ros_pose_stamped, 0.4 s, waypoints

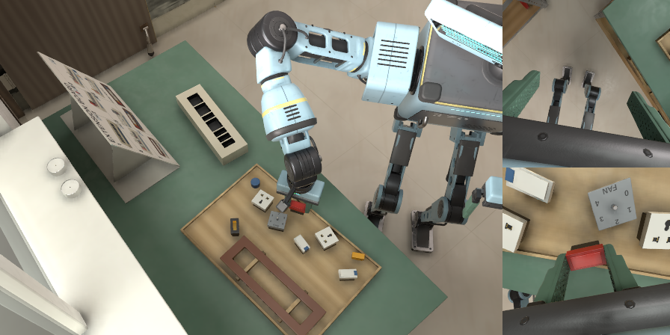R 422 -414 65, 0 -1 -100, -13 -99 1, 44. L 462 17 259, 0 0 -100, 0 -100 0, 110. Base. Camera 1002 -358 1204, -50 -16 -85, -23 97 -4
right_pose: {position: {x: 0.4216, y: -0.4144, z: 0.0647}, orientation: {x: 0.998, y: -0.064, z: 0.002, w: 0.004}}
right_gripper: {position: 0.0438}
left_pose: {position: {x: 0.4618, y: 0.0165, z: 0.2593}, orientation: {x: 1.000, y: 0.001, z: 0.001, w: 0.001}}
left_gripper: {position: 0.1100}
base: {forward: 0.0000, left: 0.0000, turn_left: 0.000}

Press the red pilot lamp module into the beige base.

right_pose: {position: {x: 0.3945, y: -0.4530, z: 0.1202}, orientation: {x: 0.969, y: -0.246, z: 0.004, w: 0.004}}
right_gripper: {position: 0.0338}
left_pose: {position: {x: 0.4616, y: 0.0166, z: 0.2594}, orientation: {x: 1.000, y: 0.001, z: 0.001, w: 0.000}}
base: {forward: -0.0001, left: 0.0001, turn_left: 0.000}
